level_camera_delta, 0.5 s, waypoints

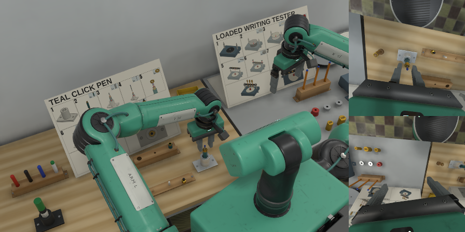R 323 965 1011, 0 100 0, -79 0 -61, 110. L 47 1107 860, -1 100 0, -92 -1 -40, 28. Camera 2035, -4 74 67, 100 5 0

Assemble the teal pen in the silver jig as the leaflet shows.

R500500500500500500500 L443477525500500500500
